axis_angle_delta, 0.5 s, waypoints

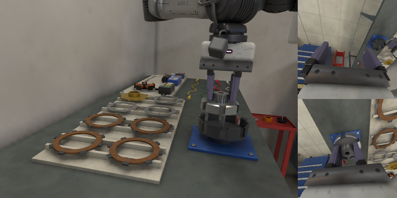R 398 -386 145, 1 0 -100, 1 -100 0, 33. L 446 -50 342, 0 0 -100, 0 -100 0, 94. Base. Camera 851 -408 249, -92 -27 -27, -29 96 2

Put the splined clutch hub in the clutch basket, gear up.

right position: -7.8 1.6 -1.2; rotation: 0.03 0.06 -1.00 6.0; gripper: 2.4
left position: 0.0 0.0 0.0
